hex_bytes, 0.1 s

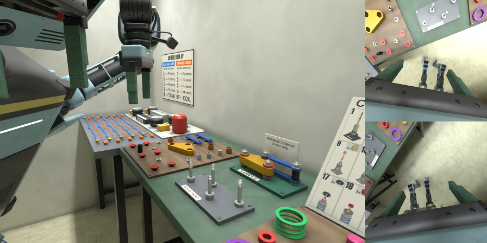R -139 7 226, 0 100 0, -10 0 -100, 110. L -110 59 569, 0 100 0, -9 0 -100, 110. Base. Camera 317, 0 22 98, 100 1 0

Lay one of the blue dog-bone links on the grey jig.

8008008008008008000008167AF81980180183A5D1800800800
